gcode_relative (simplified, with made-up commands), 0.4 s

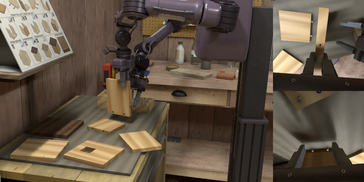R 426 -144 83, 24 45 -86, -89 46 0, 60. L 436 -46 200, -5 -5 -100, -45 -89 7, 16. Base. Camera 293 1543 595, 6 -96 -26, -100 -6 2

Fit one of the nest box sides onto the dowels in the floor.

T1 G91 G1 X0.2 Y0.5 Z-0.1
T2 G91 G1 X-1.2 Y1.3 Z-23.8 A2.5 B-2.9 C-0.3 S0.0
